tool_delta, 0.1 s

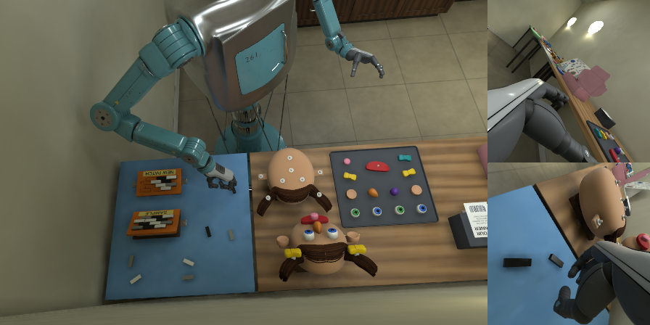R -148 1066 336, -19 90 -38, 98 19 -4, 9, tips 18 30 107, 18 64 107, 7 44 74. L 446 1035 808, 0 0 -100, -100 -2 0, 96, tips 15 12 123, 21 -106 124, 4 -106 125. Base. Camera 1114, -5 92 38, 100 6 0

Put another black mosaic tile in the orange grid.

R499527504486499488500t500500500i500500500m500500500 L500500500 B500500500
